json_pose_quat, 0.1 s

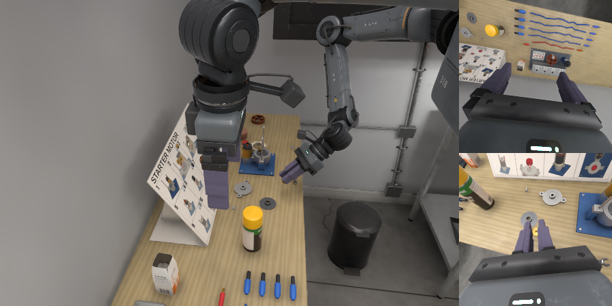R 418 -141 85, 71 28 -64, 36 -93 0, 15. L 518 322 479, 0 0 -100, 0 100 0, 94. Base. Camera 440 679 797, 15 -78 -60, -98 -17 -3
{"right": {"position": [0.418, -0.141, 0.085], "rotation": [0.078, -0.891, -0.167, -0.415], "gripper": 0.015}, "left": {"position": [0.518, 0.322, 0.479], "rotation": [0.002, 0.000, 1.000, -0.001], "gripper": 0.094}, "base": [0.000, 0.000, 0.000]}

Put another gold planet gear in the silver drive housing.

{"right": {"position": [0.427, -0.192, 0.095], "rotation": [0.092, -0.884, -0.198, -0.412], "gripper": 0.000}, "left": {"rotation": [0.002, 0.000, 1.000, 0.000]}}
